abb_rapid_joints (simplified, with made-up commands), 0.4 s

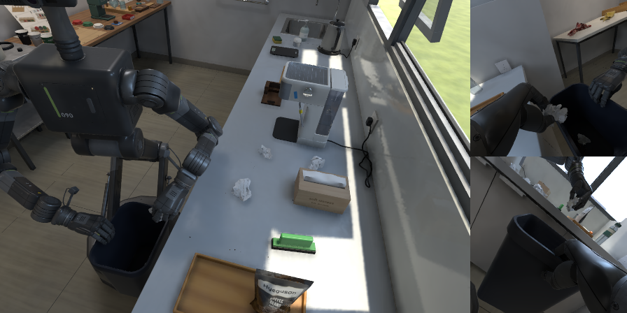R joints 18 30 -65 101 -108 28 128, 266 59 682, 5 42 -91, 11 90 42, 1, tips 15 38 124, 22 54 125, 3 53 125, -13 55 120, -27 61 108. L joints -28 29 27 136 69 -69 -10, 280 262 844, 4 -37 -93, -93 34 -18, 0, tips 14 -38 124, 24 -49 125, 6 -50 126, -10 -43 56, -22 -42 51. Torso joints 280. Base. Camera 764 475 1583, -73 3 -68, -2 100 7
T_ROB_R: MoveAbsJ [18.0,30.5,-64.7,101.4,-108.2,27.9,128.0], v10, fine, tool0;
T_ROB_R: g_MoveTo 0.5;
T_ROB_R: Set_thumb [14.9,38.1,124.2];
T_ROB_R: Set_index [21.9,54.1,125.0];
T_ROB_R: Set_middle [3.2,53.1,124.8];
T_ROB_R: Set_ring [-12.8,54.6,119.7];
T_ROB_R: Set_little [-27.1,61.4,108.5];
T_ROB_L: MoveAbsJ [-28.3,29.0,27.5,136.5,69.2,-69.0,-10.5], v10, fine, tool0;
T_ROB_L: g_MoveTo 0.0;
T_ROB_L: Set_thumb [14.4,-37.6,124.4];
T_ROB_L: Set_index [24.3,-48.5,125.2];
T_ROB_L: Set_middle [6.4,-49.7,125.9];
T_ROB_L: Set_ring [-9.9,-42.9,56.0];
T_ROB_L: Set_little [-21.9,-41.7,51.0];
Set_torso [280.3];
Set_base [0.0,0.0,0.0];

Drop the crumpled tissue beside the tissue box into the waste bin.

T_ROB_R: MoveAbsJ [18.0,30.8,-64.7,101.8,-107.0,27.3,126.8], v10, fine, tool0;
T_ROB_R: g_MoveTo 0.0;
T_ROB_R: Set_thumb [17.6,70.0,108.2];
T_ROB_R: Set_index [20.4,41.9,119.9];
T_ROB_R: Set_middle [4.7,42.2,118.2];
T_ROB_R: Set_ring [-12.6,50.9,118.5];
T_ROB_R: Set_little [-26.9,61.3,108.4];
T_ROB_L: MoveAbsJ [-24.6,21.7,13.6,131.2,65.8,-63.4,-15.4], v300, fine, tool0;
T_ROB_L: Set_thumb [19.7,-74.0,105.4];
T_ROB_L: Set_index [17.5,-30.2,116.4];
T_ROB_L: Set_middle [4.2,-31.4,114.5];
T_ROB_L: Set_ring [-10.3,-42.4,56.0];
T_ROB_L: Set_little [-21.3,-41.4,50.9];
Set_torso [279.2];
Set_base [-0.1,-0.1,0.0];
